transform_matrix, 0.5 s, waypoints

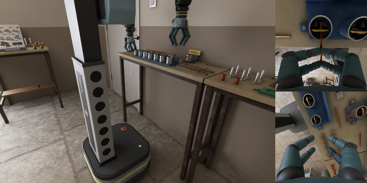R 384 -173 961, 0 1 -100, 94 -33 -1, 32, tips 19 -24 131, 19 24 131, -19 24 131, -19 -24 131. L 324 269 851, 0 0 -100, -1 -100 0, 0, tips 19 6 108, 19 -7 108, -19 -6 108, -19 6 108. Base. Camera -314 -755 1063, 51 74 -43, 82 -57 -1
right matrix: 0.328 0.945 -0.004 0.384 0.945 -0.328 0.007 -0.173 0.005 -0.006 -1.000 0.961; gripper: 0.032; thumb: 0.019 -0.024 0.131; index: 0.019 0.024 0.131; middle: -0.019 0.024 0.131; ring: -0.019 -0.024 0.131
left matrix: 1.000 -0.007 0.001 0.324 -0.007 -1.000 0.000 0.269 0.001 0.000 -1.000 0.851; gripper: 0.000; thumb: 0.019 0.006 0.108; index: 0.019 -0.007 0.108; middle: -0.019 -0.006 0.108; ring: -0.019 0.006 0.108
base: 0.000 0.000 0.000

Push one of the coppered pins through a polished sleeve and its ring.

right index: 0.019 0.023 0.131; middle: -0.019 0.024 0.130
left matrix: 1.000 -0.009 0.002 0.339 -0.009 -1.000 0.000 0.268 0.002 0.000 -1.000 0.852; thumb: 0.019 -0.001 0.102; index: 0.019 0.004 0.099; middle: -0.019 0.005 0.098; ring: -0.019 -0.005 0.099
